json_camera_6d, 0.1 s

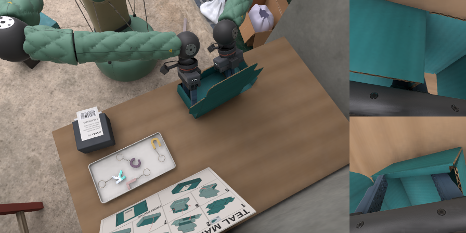R 59 -75 868, 10 77 63, -32 -57 75, 69. L 237 -152 941, 26 73 63, 86 -47 18, 3. Base. Camera 849, 2 -33 -94
{"right": {"position": [0.059, -0.075, 0.868], "rotation": [-0.941, 0.278, -0.192, -0.323, -0.573, 0.754], "gripper": 0.069}, "left": {"position": [0.237, -0.152, 0.941], "rotation": [-0.429, -0.493, 0.757, 0.864, -0.468, 0.184], "gripper": 0.003}, "base": [0.000, 0.000, 0.000]}

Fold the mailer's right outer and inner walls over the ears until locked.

{"right": {"position": [0.056, -0.066, 0.884], "rotation": [-0.949, 0.256, -0.183, -0.307, -0.630, 0.713], "gripper": 0.066}, "left": {"position": [0.239, -0.149, 0.951], "rotation": [-0.428, -0.508, 0.747, 0.868, -0.461, 0.184], "gripper": 0.000}, "base": [0.000, 0.000, 0.000]}
